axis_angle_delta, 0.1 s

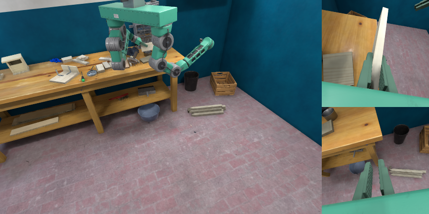R 508 -216 953, 38 67 -64, 87 -49 0, 15. L 316 223 1005, 63 -53 -58, -64 -77 0, 14. Base. Camera -908 -983 1604, 58 51 -64, 63 -78 -5

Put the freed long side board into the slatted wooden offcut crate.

right position: 0.1 -0.1 0.1; rotation: -0.82 -0.37 0.43 0.1
left position: 0.1 -0.1 0.0; rotation: -0.64 -0.76 0.08 0.2; gripper: 0.0
base: 4.6 -0.7 -5.5
